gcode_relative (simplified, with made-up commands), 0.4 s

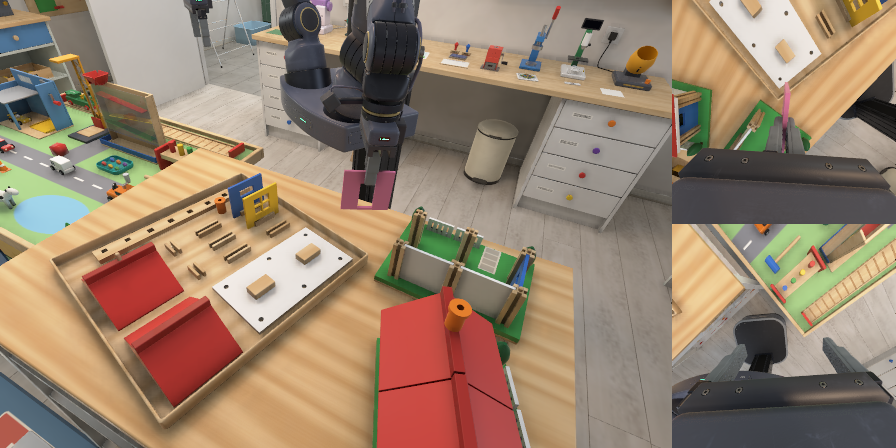R 374 -243 1049, 0 0 -100, 0 -100 0, 110. L 269 550 978, 3 -2 -100, -43 -90 1, 5. Base. Camera 620 1011 1345, -40 -65 -65, -87 49 4

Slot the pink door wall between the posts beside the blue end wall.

T1 G91 G1 X0.3 Y0.1 Z-0.1
T2 G91 G1 X-74.4 Y63.7 Z7.7 A0.1 B-0.3 C-11.7 S0.0
